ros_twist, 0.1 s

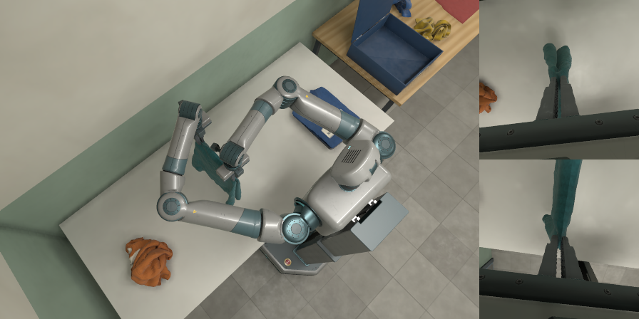R 384 250 1218, -1 0 -100, 1 -100 0, 8. L 608 253 1217, 0 0 -100, 1 -100 0, 6. Base. Camera 88 472 2425, 26 -23 -94, -66 -75 -1

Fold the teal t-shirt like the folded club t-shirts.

right_twist: {linear: {x: 0.001, y: 0.001, z: 0.005}, angular: {x: 0.00, y: 0.00, z: 0.00}}
right_gripper: {position: 0.007}
left_twist: {linear: {x: 0.001, y: 0.001, z: 0.004}, angular: {x: 0.00, y: 0.00, z: 0.00}}
left_gripper: {position: 0.007}
cmd_vel: {linear: {x: 0.000, y: 0.000}, angular: {z: 0.00}}
